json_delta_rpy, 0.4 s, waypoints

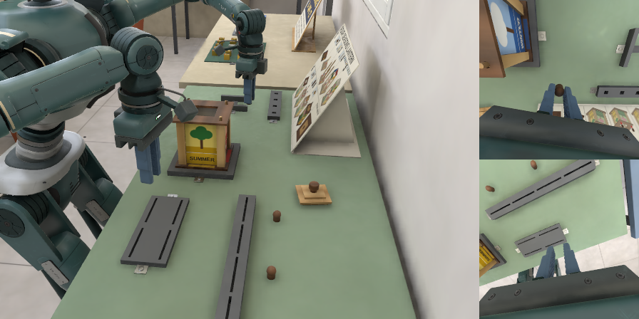R 345 -334 215, 0 0 -100, -18 -98 0, 18. L 465 216 131, 0 0 -100, 21 98 0, 17. Base. Camera 564 -963 621, -9 86 -51, 99 11 1

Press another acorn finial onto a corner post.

{"right": {"position": {"x": -0.9, "y": -0.4, "z": 0.4}, "rotation": {"roll": -0.2, "pitch": -0.1, "yaw": 0.4}}, "left": {"position": {"x": -43.1, "y": -65.2, "z": 60.0}, "rotation": {"roll": 0.2, "pitch": 0.4, "yaw": 18.4}, "grip": 0.00}}
